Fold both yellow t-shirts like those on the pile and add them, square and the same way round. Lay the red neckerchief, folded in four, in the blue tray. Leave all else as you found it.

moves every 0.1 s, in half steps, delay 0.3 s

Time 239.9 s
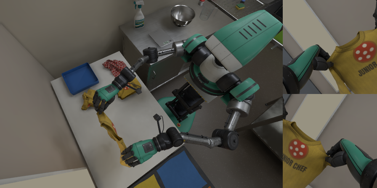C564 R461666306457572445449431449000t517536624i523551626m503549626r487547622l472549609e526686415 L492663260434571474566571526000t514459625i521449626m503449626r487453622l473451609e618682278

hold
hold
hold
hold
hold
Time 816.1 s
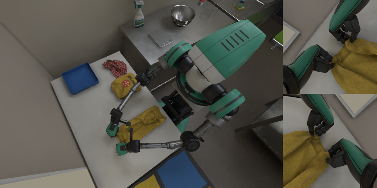C564 R470775299512599504453510412005t515535624i521554626m504555625r488553622l472554609e516724392 L481772276507599508599492515003t515463625i521445627m504445626r488448622l472445609e586720279

Rt501507498i499494498m500497498 Lt501487496i499510497m500503498
R500508504t502519494i499489496m501494497 Lt502477492i499515495m501504497
Rt503528488i498484493m501491495 Lt503469487i498519492m501506495
Rt503531487i498483492m501490495 Lm501507496
Rt503530487
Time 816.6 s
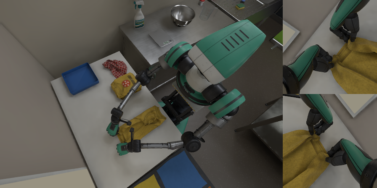C564 R471775300512599504453509412000t515536625i521550626m504552626r487547622l472549609e516724394 L482772277507599508599492515000t515462625i522447626m504449626r488453622l472451609e587721279

L504510498
R498506500
hold
hold
hold
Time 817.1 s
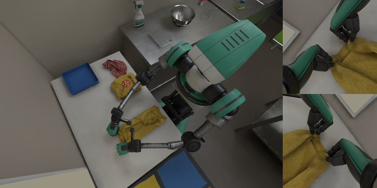C564 R471775300512599504453510412000t514538625i520552626m504552626r487547622l472549609e516724394 L482772277507599509599492515000t514461625i519447626m505448625r488453622l472451609e588721279

hold
R498504500 L502506498
R500500502 L502502498
R500494502500500502500 L504496498
R502488502 L504490500
R504482502 L504484502
R504480502 L504480502
R502482502 L504482502
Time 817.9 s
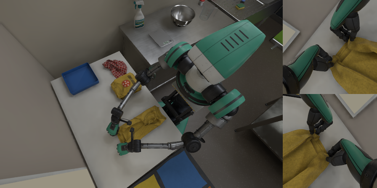C564 R471773300511599504453509412000t514538625i520552626m504552626r487547622l472549609e516725395 L483771277507599509598491515000t514460625i519447626m505448625r488453622l472451609e588721278

R502486502 L502486502500500502500
R502490502 L500490500
R502492500 L500494500
hold
hold
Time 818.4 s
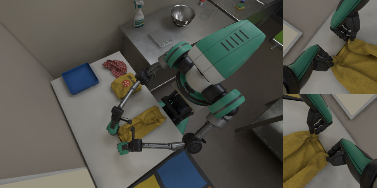C564 R471769301511599504453509412000t514538625i520552626m504552626r487547622l472549609e515724396 L483767277506599508599492515000t515460625i519447626m505448625r488453622l472451609e589721277

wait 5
R504494502498500502500 L504492504
R506486506496500502500 L508484506498502502500
R510480510496500502500 L512476506498502504500
R514474512494500502500 L516472507500502506500
R516470511494500502500 L516470509500502506500
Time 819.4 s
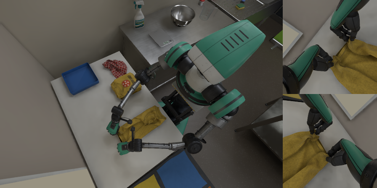C564 R472768301511599503453508412000t514538625i520552626m504552626r487547622l472549609e515725397 L484766277506599508599493515000t515460625i519447626m505448625r488453622l472451609e590721276

R514470512494500502500 L516470511500502506500
R516472511494500502500 L516470511500502506500
R516472511494500502500 L518470511498502506500
R516472511496500504500 L518470511498500506500
R516472513496500504500 L518470511500500506500
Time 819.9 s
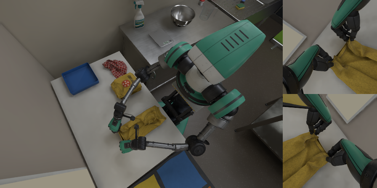C564 R475761304508600498452502412000t514538625i520552626m504552626r487547622l472549609e515727404 L487758280500600507599499513000t515460625i519447626m505448625r488453622l472451609e596722273

R518472513494500502500 L518470511500500506500
R520472513494500502500 L518472511500500506500
R520472513494500502500 L518472513500500506500
R518472511494500502500 L518472513500500506500
R516474511496500502500 L518474511498500504500
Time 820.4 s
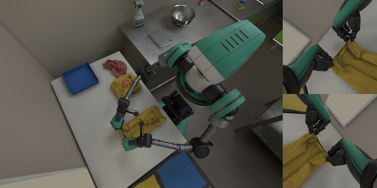C564 R479754307505600493452496413000t514538625i520552626m504552626r487547622l472549609e516728410 L492751283494600506599505513000t515460625i519447626m505448625r488453622l472451609e602724270

R516478509496500502500 L516478509498500504500
R514484508 L512484508
R508490506498500500500 L508490506
R504494504
hold
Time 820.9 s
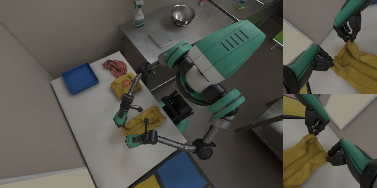C564 R483747310503599488452491413000t514538625i520552626m504552626r487547622l472549609e516729414 L496745285490599505599509513000t515460625i519447626m505448625r488453622l472451609e605724269

R500498500 L500498500
hold
L500498500500500502500
L500500500
B497500500
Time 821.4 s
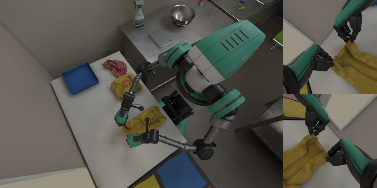C564 R484746310503599487452490413000t514538625i520552626m504552626r487547622l472549609e516729415 L497743286490599505599510513000t515460625i519447626m505448625r488453622l472451609e606724268

B487500500
B473500500
B460500499
B449500499
B442500499
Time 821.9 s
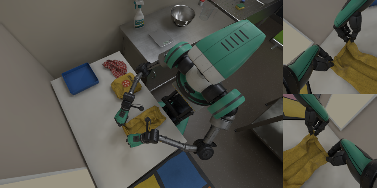C564 R486747312503599488451491413000t514538625i520552626m504552626r487547622l472549609e521729418 L499744287489599506599510513000t515460625i519447626m505448625r488453622l472451609e610724271

B439500499
B439500499
B442500499
B450500499
B460500500
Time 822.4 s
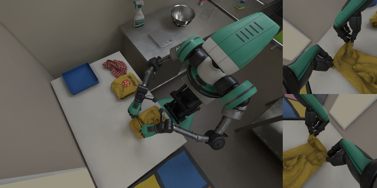C564 R511746328503599487451490413000t514538625i520552626m504552626r487547622l472549609e546729434 L524743304489599505599511513000t515460625i519447626m505448625r488453622l472451609e635724288

B473500500
B487500500
hold
hold
hold
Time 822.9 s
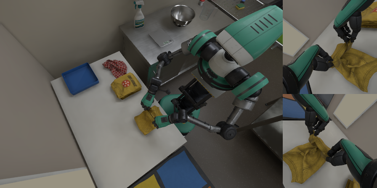C564 R529745341502599487451490413000t514538625i520552626m504552626r487547622l472549609e561729444 L542742316488599505599511513000t515460625i519447626m505448625r488453622l472451609e650724298

hold
hold
hold
hold
R502504502496500500500 L504504502500500504500
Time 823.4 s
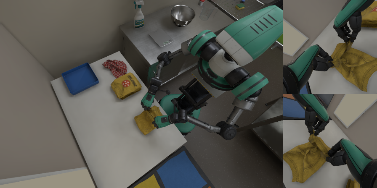C564 R528746340503599487451490413000t514538625i520552626m504552626r487547622l472549609e561729444 L541743316489599505599511513000t515460625i519447626m505448625r488453622l472451609e650724298

R508508508490500502500 L510508506500498510500
R516512511486500504500 L518514509503498516500
R520516513482502507500 L522516511503498520500
R521520515480502507500 L524520511503498522500
R521522515478500505500 L524522513503498522500
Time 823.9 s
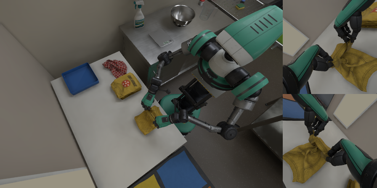C564 R529747341502598483451486414000t514538625i520552626m504552626r487547622l472549609e563731448 L542744316484599505598515513000t515460625i519447626m505448625r488453622l472451609e655727298

R521522515478500505500 L522522513503498520500
R520522513480500505500 L522522511503498520500
R518520513480502507500 L522522511503498522500
R518522513480502507500 L522524511503498522500
R518524513480500507500 L520524511503498520500
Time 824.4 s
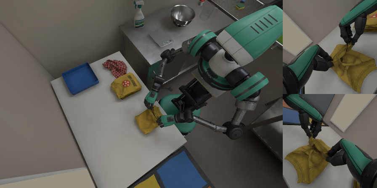C564 R534752344496594465451468419000t514538625i520552626m504552626r487547622l472549609e573736461 L547750319466594507593533516000t515459625i519447626m505448625r488453622l472451609e669733300

R518524513482500507500 L518524511501498520500
R518524513482502507500 L518524511501498520500
R516524511482502507500 L520526511501498520500
R516526511482502507500 L520526511501500518500
R516526511482502507500 L518526511501500518500
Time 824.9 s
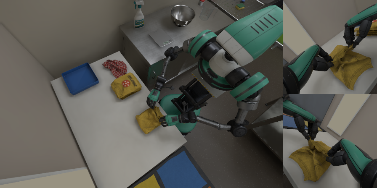C564 R538758348490586450452451427000t514538625i520552626m504552626r487547622l472549609e583739470 L552756322448585508585550518000t515459625i519447626m505448625r488453622l472451609e682738306

R514524510482500505500 L514524510501498518500
R512522508486500504500 L512522508501498516500
R508518508490500504500 L510516506500498512500
R506512506492502502500 L508512504500500508500
L504506502
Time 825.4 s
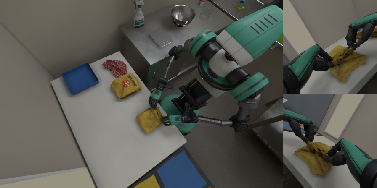C564 R541763350485577438454439436000t514538625i520552626m504552626r487547622l472549609e591741474 L556761325436576507576562519000t514459625i519447626m505448625r488453622l472451609e690743315

hold
L500500500
hold
hold
R502500500 L502500502
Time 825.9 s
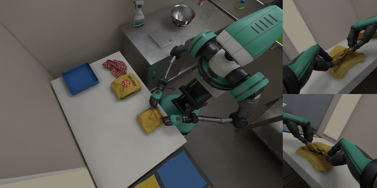C564 R543766351483573434455434440000t514538625i520552626m504552626r487547622l472549609e595742475 L557764326431572507572567519000t514459625i519447626m505448625r488453622l472451609e693744321

R504502502500498502500 L502502502
R506504504 L504504504500498502500
R508506504498500502500 L508506506
R508506506 L508506506498500502500
R508506506 L508504506
R508506504 L508506504
R508504504 L506506504
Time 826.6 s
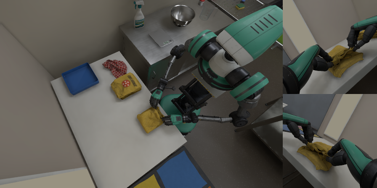C564 R544767351482572433456434440000t514538625i520552626m504552626r487547622l472549609e595742476 L558765326431572507571567520000t514459625i519447626m505448625r488453622l472451609e694745323

R506502504 L504504504
R504502502498500502500
L502500502500500502500
R500502500500500500500
hold
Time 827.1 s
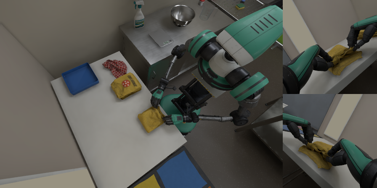C564 R546768353482572433456433440000t514538625i520552626m504552626r487547622l472549609e598742477 L560766328430571506571568519000t514459625i519447626m505448625r488453622l472451609e696745325

hold
hold
R502494504506504496500t504528488 L506494500502498492500t504474488i500518493
R502490506514510492500t503515494i501493497m500501498r499509502l497508502 L510490500503498484500t502487494i501506497m499497499r499491501l497491502
R500488504518510489500t501489500i502518502m499517500r499523502l497524503 L506488500503496478500t500513500i501484501m499482501r499477502l497475503
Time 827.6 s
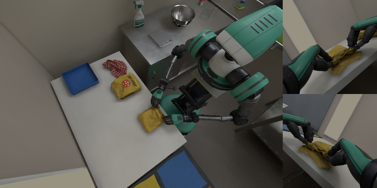C564 R546768353482572433456433440000t514538625i520552626m504552626r487547622l472549609e598742477 L560766328430571506571568519000t514459625i519447626m505448625r488453622l472451609e696746326

R500490502520506487500t501471500i501532500m500528500r498535500l500532501 L500490498503496476500t500532500i500469499m499471501r500468501l499467500
R498490498522502485500t500466500i499531499m500529499r500526499l502525499 L498490498505498474500t500535500m500478500r500471499
R498492498523502483500t500479500i499517498m500518499r502512498l502513498 L498492500505498472500t500521499i500481498m500486499r501484498l501487498
R498492498523504483500t500493499r502507499l502507498 L498490500505498472500i500493499m500491499r501493498l502493498
R498490500524504485500r501504499 L498490500505498472500t500501500
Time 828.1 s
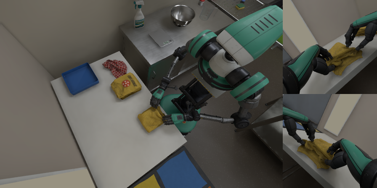C564 R546767354485581444447446435039t515520625i522576627m504574626r486576623l470578612e602744474 L562765328442581507580555523039t515479625i521425627m504426626r487425624l470422611e694744320

R500490500522502485500l501502499 L500490500505498474500
R500492498522502485500l500502499 L500494500503498476500l501499500
R500496498520502487500l500502499 L498496500503498478500e465494483
R498496500518502489500l500501499 L498496500503498480500
R500498502514502492500 L500496500503496484500
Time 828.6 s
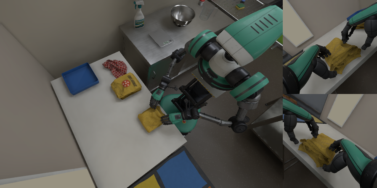C564 R547765354498593464439470427063t515508624i521586626m504586625r488586621l473584611e594745466 L562763328465593510591531527064t515492624i521414625m504414625r488413621l472412609e684741311

R502498502512502494500 L502498502502496486500
R502500502512502494500l499504499 L502500502502498488500
R502502502510502494500 L502502502502498488500
R502504500508502496500 L502504500502500490500
R502506502508500496500 L504504500502500492500
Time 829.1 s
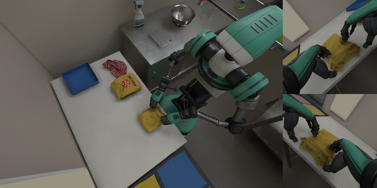C564 R547765355505597476436485425063t515508624i521586626m504586625r488586621l474582611e589746461 L563763328479597512594516530064t515492624i521414625m504414625r488413621l473412609e677740309

R502504504506500496500 L506504500502500494500
R502504504504500496500l500502499 L506506502502500494500
R504506504504500496500 L506506502502500494500
R504506504 L504504502
R502504504502500498500l499504499 L502504502500500498500
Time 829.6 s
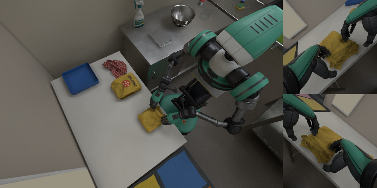C564 R548766356509598482435492424063t515508624i521586626m504586625r488586621l474582611e588745459 L564764328486598514595509531064t515492624i521414625m504414625r488413621l473412609e675740309

R500504502l499505499 L502504502
R500502500l499505499
Rl499504499
Rl499504499
Rl499504499
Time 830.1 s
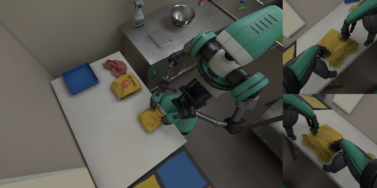C564 R548767356511598484435495424063t515508624i521586626m504586625r488586621l474585610e588745459 L565765329488598515595507531064t515492624i521414625m504414625r488413621l473412609e675740309

Rl499504499 L500500500
R500502500 L500502500
R500504500502500500500 L498504500500500498500
R500508498504500500500 L498508500500500496500
R498508496504502500500 L498510500500500496500
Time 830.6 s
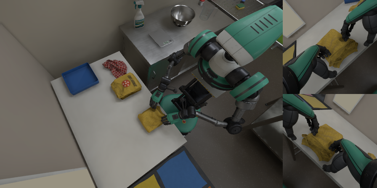C564 R548768356511598484435495424063t515508624i521586626m504586625r488586621l472590609e588745459 L565766329488598514595507531064t515492624i521414625m504414625r488413621l473412609e675740309

R498508496504502500500 L498510500500500496500
R500508498 L496506500
R500506498502500500500 L498504500498500498500
R500504500 L498504500
hold
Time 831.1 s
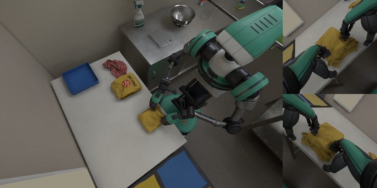C564 R548770356511599487434497425063t515508624i521586626m504586625r488586621l472590609e588746457 L564768329491599514595504531064t515492624i521414625m504414625r488413621l473412609e673741309

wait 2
R500500500
R500502500 L500502500
R500504498 L500504502
R502506498 L500506502
L500506502
R500504500
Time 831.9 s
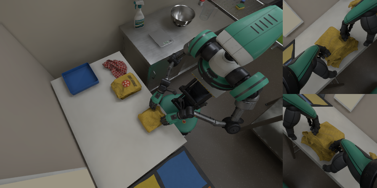C564 R548771356511599487434497425063t515508624i521586626m504586625r488586621l472590609e588746457 L564769329492599514595504531064t515492624i521414625m504414625r488413621l473412609e673741310

L500502500
R500502500 L500502500
Lm501501500
hold
hold
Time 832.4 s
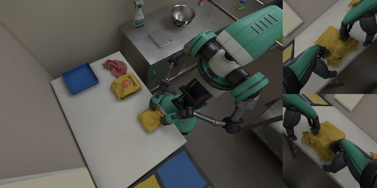C564 R548772355511599487434498425063t515508624i521586626m504586625r488586621l472590609e588746457 L564770329492599514595504531064t515492624i521414625m504414625r488413621l473412609e673741310

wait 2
R502502500 L500502500
R502504500 L500504502
R500504500 L500506502m500500501
R500504500
R500504500 L500504500
R502504500 Lm499500500
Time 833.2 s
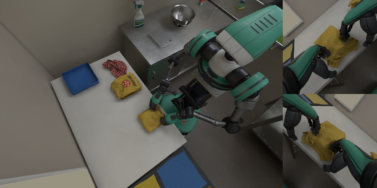C564 R548772355511599487434497425063t515508624i521586626m504586625r488586621l472590609e588746457 L564770329492599514595504531063t515492624i521414625m504414625r488413621l473412609e673741310

hold
Li500500501
hold
Rm500499500
hold
Ri501500499
R500502500 L500504500
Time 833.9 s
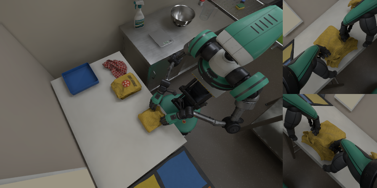C564 R549773355511599487434497425063t515508624i521586625m504586625r488586621l472590609e589746457 L564771329491599513595504531063t515492624i521414626m504414625r488413621l473412609e673741310

R500504500 Li500500499
Lm501500500
L500504500
hold
Ri499500501
R500504500502500498500m501500500 Li501500500
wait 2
R504502502500500500500 L504504504
R508504506498500500500m500499501 L510504506500502500500m499500500
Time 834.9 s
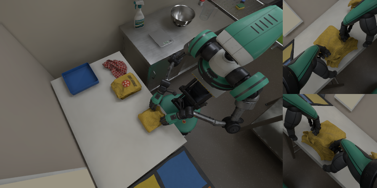C564 R549773355511599487434497425064t515508624i521586626m504586625r488586621l472590609e589746457 L564771329491599513595504531063t515492624i521414625m504414625r488413621l473412609e673741310

R512504508498498500500 L514504508500502502500
R514504510496498502500 L516504509500500504500i499500501
R516508511492500504500 L516506509498500508500
R516508511488502508500 L516508509498500512500i499501501m500501501
R514510510486500510500m499498500 L516508509497498516500
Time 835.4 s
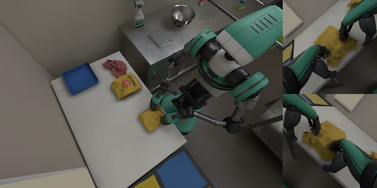C564 R550773356510598486435496424064t515508624i521586626m504587625r488586621l472590609e590746460 L566771330490599513595506530064t515492624i522413625m504413625r488413621l473412609e677741310

R514510510486500510500i501499500 L514510510497498518500i500502500m500502501
R512510508484502511500 L512512510497498518500
R510510508484502511500 L512512508497498518500m500503500
R510510508484500511500m500497500 L510512506497500520500i500501499
R510510506484500513500 L510510506495500520500m501503499
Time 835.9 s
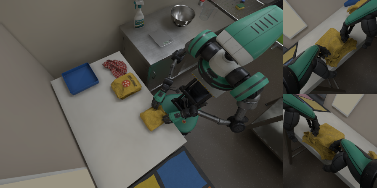C564 R554775359501597474435481426064t515508624i521586626m504587625r488586621l472590609e599746469 L569772333476597510593520531064t515492624i521414626m504413626r488413621l473412609e687742313

R508510506484502513500 L508510506495498518500
R506510506484502513500i499499499 L508510506497498518500
R506512504484500513500 L506510504495498520500m500502500
R508512504484500513500 L506510504495498520500
R508510504484502513500 L506510504495500520500
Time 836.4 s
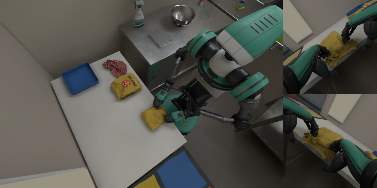C564 R555777360490591460437463431063t515508624i522586626m504586625r488586621l472590609e608745475 L571774334459591505588537530063t515492624i521414625m504414625r488413621l473412609e696743319

R506510504484502513500 L506510504495500518500i501500500
R506510504484502513500i500500501m501497500 L506510504495498518500
R506510504484500513500 L506510504495498520500
R506510504484500513500 L506510506495500520500i500501501
R504510504484500513500 L506508504495500520500
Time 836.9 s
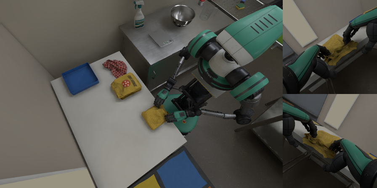C564 R557778361480584449441448438063t515508624i521586625m504586625r488586621l472590609e617745476 L572776334445584501580552529063t515492624i521414625m504414625r488413621l473412609e702744328

R504510504484500513500 L504508504495500520500
R504508504484500513500i500498500m500498499 L504510504495500518500
R504508504484500513500 L504510504495500518500i499501500
R504510502486500512500 L506510504495500520500
R504508502486500514500i501498500 L506510504495500520500
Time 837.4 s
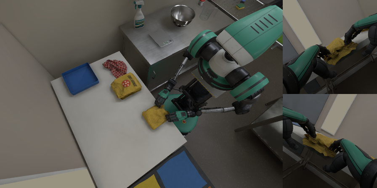C564 R558780361470572437449432447064t515508624i521587626m504586626r488586621l472590609e627744475 L573778336430571497568569526063t515492624i522414626m504414625r488413621l473412609e706746353

R504508502484500515500 L504510504495500518500m499501500
R504508502484500513500 L504510502495500518500i500501499e477496541
R504508502484500513500i500499500m500499501 L504510502495500518500e481500523
R502508502486500512500 L504508502495500516500m500501500e484502511
R502508502488500510500 L502506500494500514500i500501500e486504504
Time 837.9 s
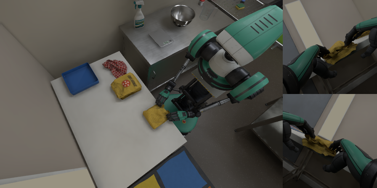C564 R559782362463560429457421456063t515508624i522586625m504585625r488586621l472590609e631745472 L574779336420559494557579522063t515492624i521414626m504414625r488413621l473412609e702745370

R500506502492500508500i499498500 L500506500496500512500
R500504500494500506500m499498500 L500504500498500508500e494504494
Lm501502500e500502492
hold
Rm500498499 L500500500500500500500
